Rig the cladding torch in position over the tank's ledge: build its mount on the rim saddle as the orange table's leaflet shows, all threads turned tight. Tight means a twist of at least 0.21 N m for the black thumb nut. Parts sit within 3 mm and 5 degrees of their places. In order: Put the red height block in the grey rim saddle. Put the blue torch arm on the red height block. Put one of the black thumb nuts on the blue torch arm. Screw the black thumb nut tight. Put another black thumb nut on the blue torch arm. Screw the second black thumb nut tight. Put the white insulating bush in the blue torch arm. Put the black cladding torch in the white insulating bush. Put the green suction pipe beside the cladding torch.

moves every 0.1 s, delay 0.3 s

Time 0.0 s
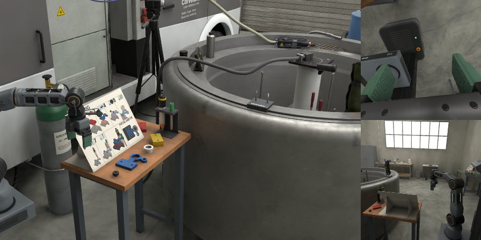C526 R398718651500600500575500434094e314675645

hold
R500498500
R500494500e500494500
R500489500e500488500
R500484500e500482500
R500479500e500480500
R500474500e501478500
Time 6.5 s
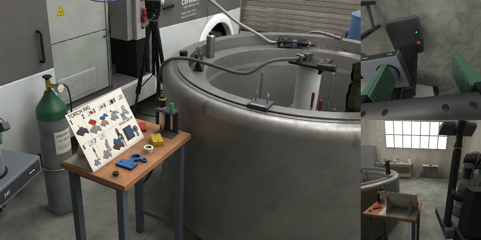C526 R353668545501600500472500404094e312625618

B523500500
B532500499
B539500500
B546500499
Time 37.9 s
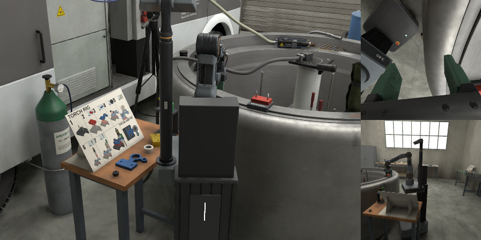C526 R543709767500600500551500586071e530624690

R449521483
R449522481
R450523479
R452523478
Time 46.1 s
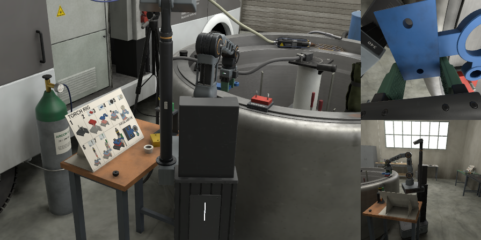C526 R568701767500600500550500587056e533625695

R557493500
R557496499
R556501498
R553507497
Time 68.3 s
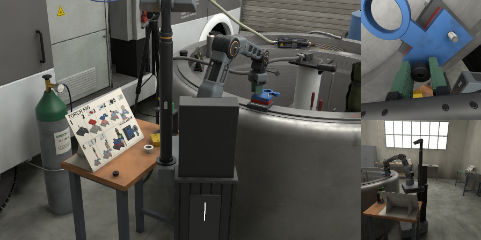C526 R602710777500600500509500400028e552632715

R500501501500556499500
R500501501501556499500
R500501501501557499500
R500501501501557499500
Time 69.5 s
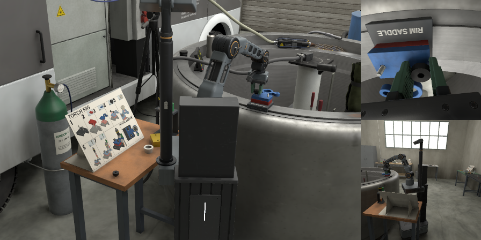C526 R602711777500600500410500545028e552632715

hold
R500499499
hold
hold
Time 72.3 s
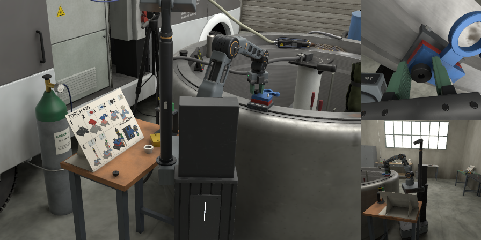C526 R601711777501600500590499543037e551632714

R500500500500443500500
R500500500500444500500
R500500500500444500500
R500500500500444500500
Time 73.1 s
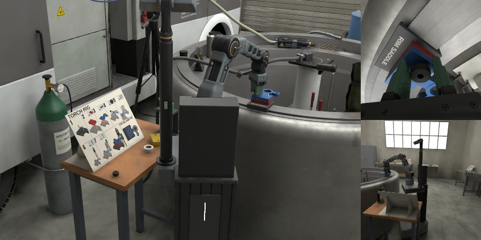C526 R601711777500600501451499587037e551632714

hold
hold
hold
hold
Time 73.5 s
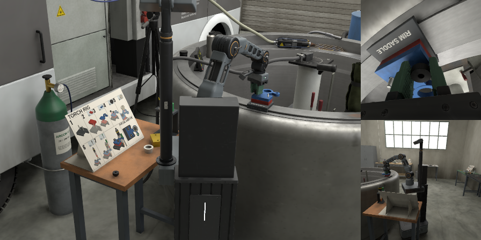C526 R602711777500600501437500578028e552632714

R499500501500523500500
R499500501500546500500
R500500501500555500500
R500500501500557500500
R500500501500557500500
R500500501501557500500
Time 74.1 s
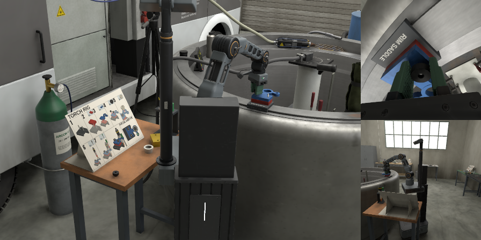C526 R602711777500600500475500597028e552632715

R500500501501557500500
R500500501501557500500
R500500501501556500500
R500500500501557500500
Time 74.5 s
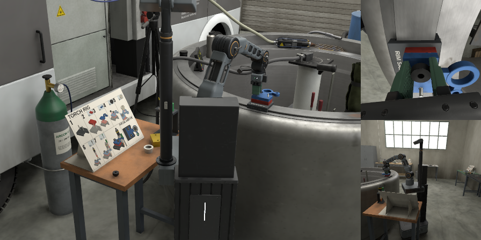C526 R602711777500600500554500584028e552632715

R500500500500557499500
R500500500500556499500
R500500500501557499500
R500500500501557499500
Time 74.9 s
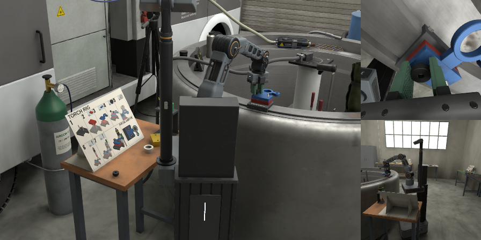C526 R602711777500600500598500517028e552632715

R500500500500557500500
R500500500500557500500
R500500500500556499500
R500500500500557500500
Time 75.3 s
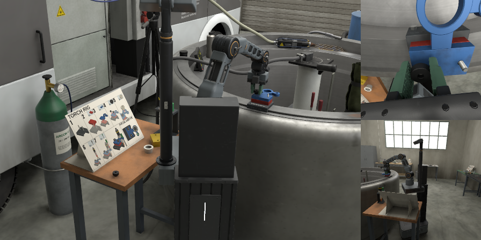C526 R602711777500600500572500431028e552632715

R500500500500556500500
R500500500500557499500
R500500500500556499500
R500500500500557500500
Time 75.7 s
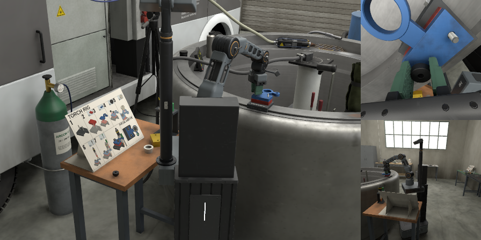C526 R602711777500600500509500400028e552632715

R500500501501557500500
R500500501501556500500
R500500501500556500500
R500500501500556499500
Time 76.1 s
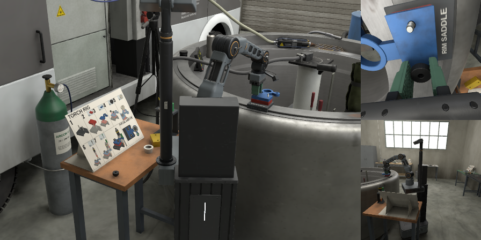C526 R602711777500600500433500426028e552632715

R500500501501557499500
R499500501501554499510
R500500501500537499509
R500500501500519500500
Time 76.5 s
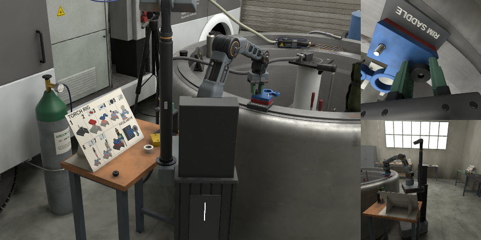C526 R602711777500600500400500509028e552632715

R499500501500507500500
hold
R500500499500500499500
hold
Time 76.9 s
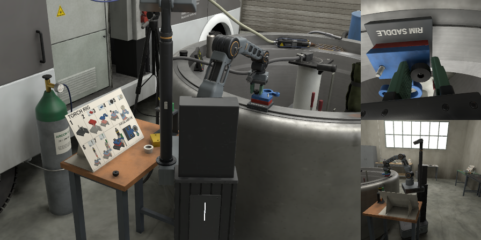C526 R601711777499600500410499544038e552632715

hold
hold
R501500500500477500500
R500500500500454500500
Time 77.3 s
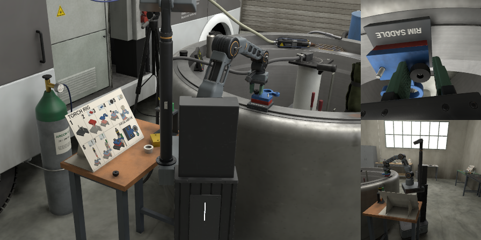C526 R601711777500600500411500545037e552632715

R500500500500444500500
R500500500499444500500
R500500500499444500500
R500500500500444501500
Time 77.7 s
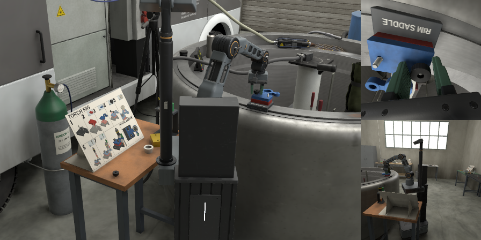C526 R601711777500600501400500493037e552632715

R500500500500443501500
R500500500500443500500
R500500500500443500500
R500499500499444500500
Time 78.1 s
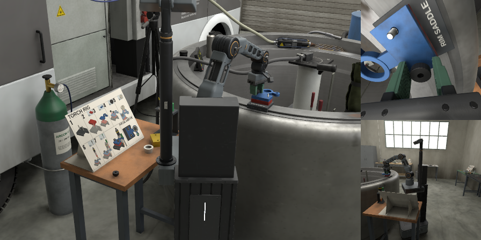C526 R601711777500600500437500422037e552632715

R500500500499443500500
R500500500500444500500
R500500500500444500500
R500500500500444500500
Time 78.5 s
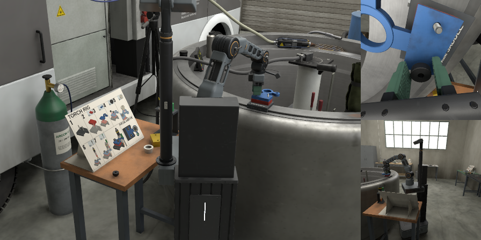C526 R601711777500600500516500401037e552632715

R500500500499443500500
R500500500499443500500
R500500500500443500500
R500500500500443500500
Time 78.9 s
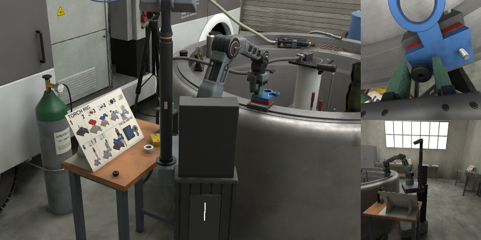C526 R601711777501600500583500444037e552632715

R500500500500444500500
R500500500499444500500
R500500500499444500500
R500500500500443500500
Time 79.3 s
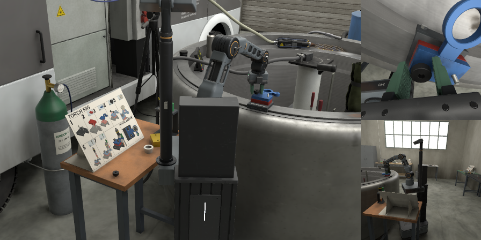C526 R601711777501600501597499524037e551632714

R500500500500444500500
R500500500500444500500
R500500500499444500500
R500500500499443500500
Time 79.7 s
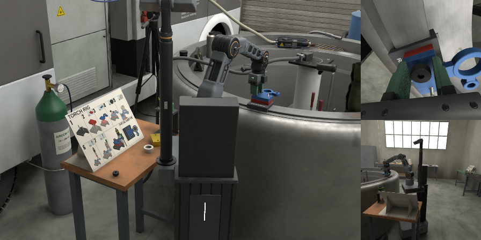C526 R601711777500600501548499588037e552632714

R500500500500443500500
R500500500500447500463
R500500500500463500500
R500500500500482500500
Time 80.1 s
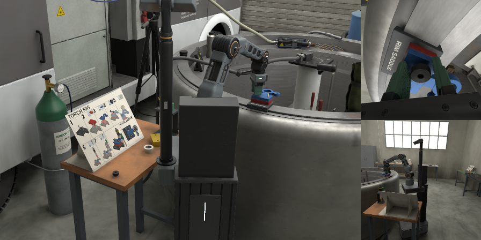C526 R601711777500600500468500595037e552632715

R500500500500494500500
hold
hold
hold
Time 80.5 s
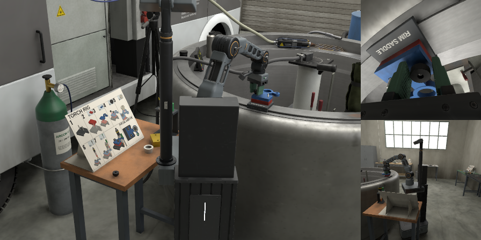C526 R602711777500600500437500578029e552632715

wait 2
R499500501500523500500
R499500501500546500500
R499500501501556500500
R500500501501557500500
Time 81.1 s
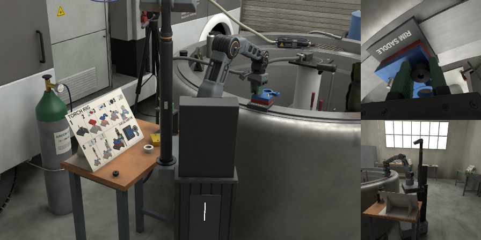C526 R602711777501600500447500585028e552632715

R500500501501557500500
R500500501501557500500
R499500501501556500500
R499500501501556500500
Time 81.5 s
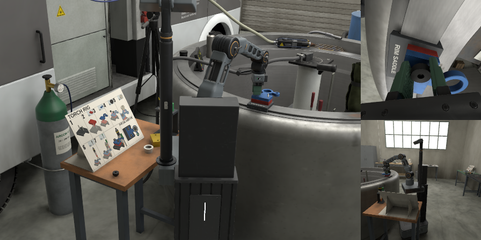C526 R602711777501600500526500596028e552632715

R499500501501556500500
R500500501501556500500
R500500501501556500500
R500500501501556499500
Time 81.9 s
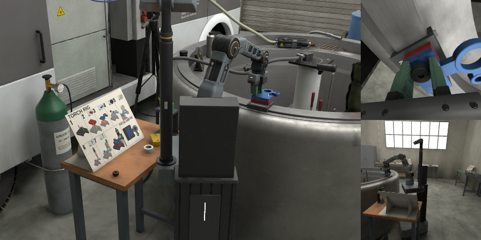C526 R602711777500600500589500546028e552632715

R499500501501557499500
R499500501500557499500
R500500500500557500500
R500500500500557500500
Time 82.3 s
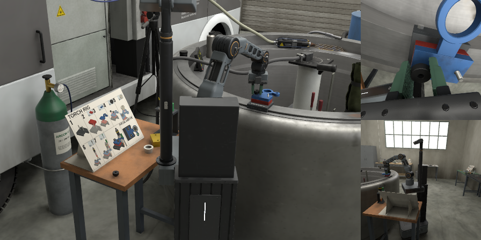C526 R602711777500600500594500467028e552632715

R500500500500557499500
R500500500500556499500
R500500500500556499500
R500500500500557500500
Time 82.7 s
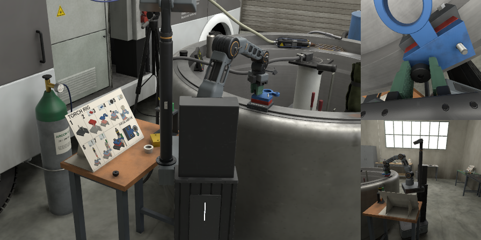C526 R602711777500600500530500404028e552632715

R500500501501557500500
R500500501501556499500
R500500501500556499500
R500500501501556500500
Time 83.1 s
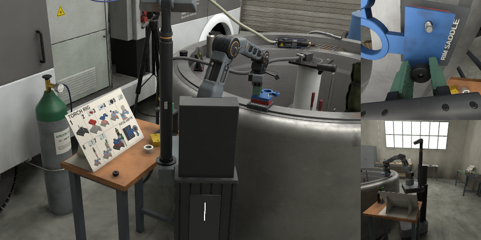C526 R602711777500600500459500409028e552632715

R500500501501557500500
R500500501501557499500
R500500501500556499500
R500500501500553499510
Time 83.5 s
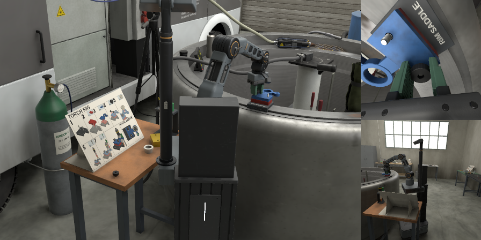C526 R602711777500600500405500469028e552632715

R500500501500538499509
R500500501501520499500
hold
R499500500500502500500
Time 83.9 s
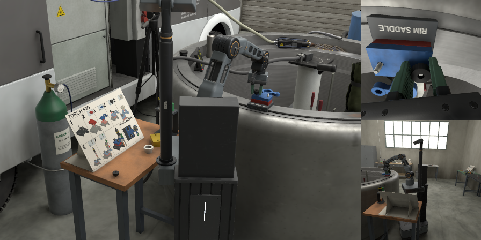C526 R602711777500600500409500541029e552632715

hold
R501500500
R501500500
hold
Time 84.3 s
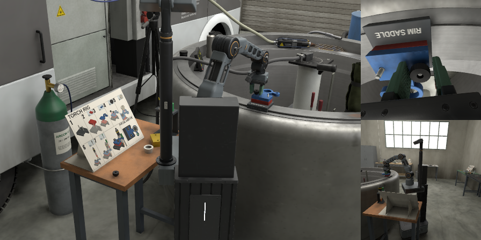C526 R601711777500600500411500545037e552632715

hold
R500500500500477500500
R500500500500454500500
R500500500500444500500
R500500500500443500500
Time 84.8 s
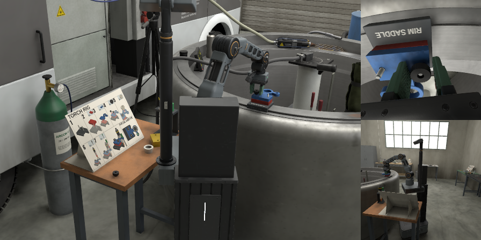C526 R602711777500600500409500542037e552632715

R500500500500443500500
R500500500499444500500
R500500500499444500500
R500500500500443500500
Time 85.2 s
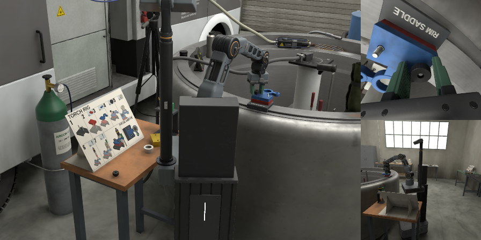C526 R602711777500600500407500463037e552632715

R500500500500443500500
R500499500500443500500
R500500500500443500500
R500500500499444500500
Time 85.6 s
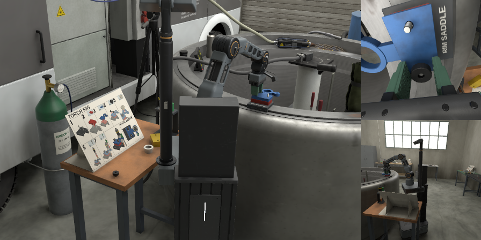C526 R602711777500600500464500407037e552632715

R500500500499444500500
R500500500499443500500
R500500500500443500500
R500500500500444501500
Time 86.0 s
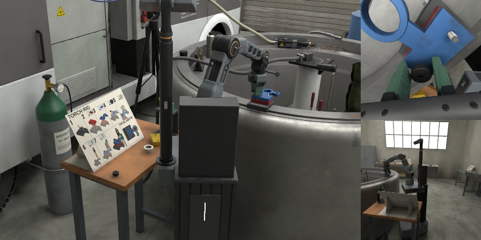C526 R602711777501600500544500410037e552632715

R500500500499444500500
R500500500499443500500
R500500500500443500500
R500500500500443500500
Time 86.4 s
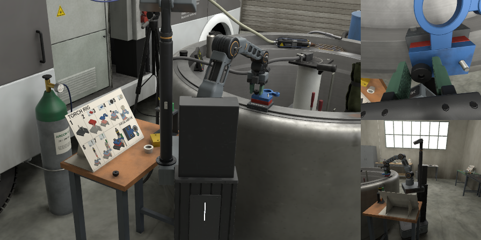C526 R602711777500600500598500483037e552632715

R500500500500444500500
R500500500500444500500
R500500500499443500500
R500500500499443500500
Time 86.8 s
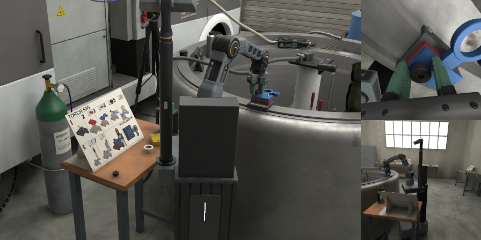C526 R602711777501600500585499552037e552632715

R500500500500443500500
R500500500500444500500
R500500500500444500500
R500500500499447500463
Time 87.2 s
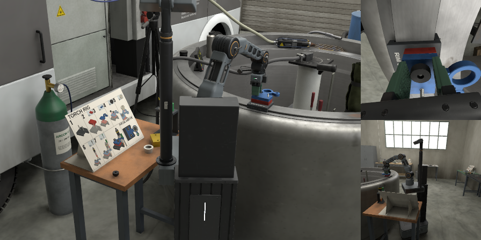C526 R601711777500600500519500598037e552632715

R500500500500463500500
R500500500500482500500
R500500500500494500500
hold
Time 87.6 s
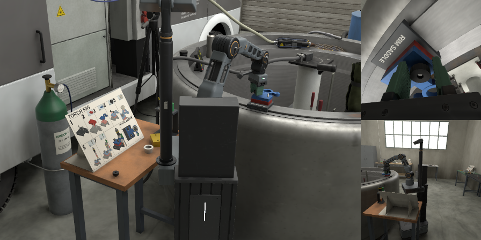C526 R602712777500600500441500581031e552632715

hold
hold
hold
R499500501500523500500
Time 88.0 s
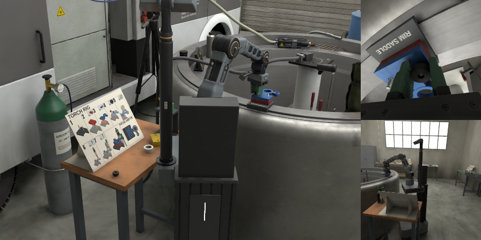C526 R602712777500600500437500578028e552632715

R499500501500546500500
R499500501500556500500
R499500501501556500500
R499500501501557500500
R499500501501557500500
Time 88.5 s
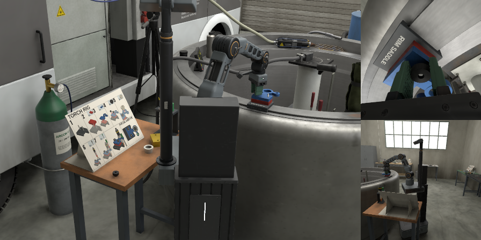C526 R602712777500600500484500599028e552632715

R499500501501558500500
R499500501501557500500
R499500501501557500500
R499500501501557500500
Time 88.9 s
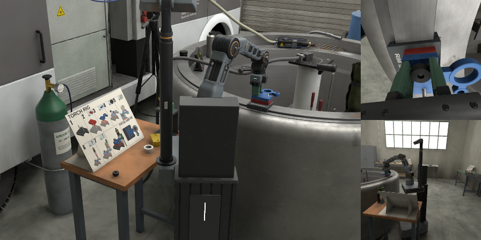C526 R602712777500600500562500579028e552632715

R499500501501557499500
R499500501501557499500
R499500501501557500500
R499500501500557500500
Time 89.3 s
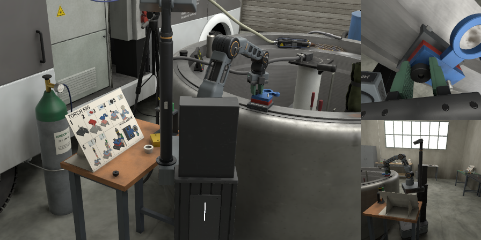C526 R602712777500600500600500508028e552632715

R499500501500557500500
R500500501500557500500
R500500501501557499500
R500500501501557499500
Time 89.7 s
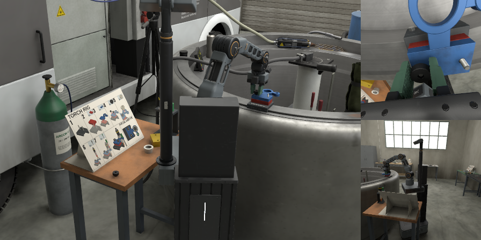C526 R602712777500600500566500425028e552632715

R500500501500557500500
R500500500500557500500
R500500500500557500500
R500500500501557500500
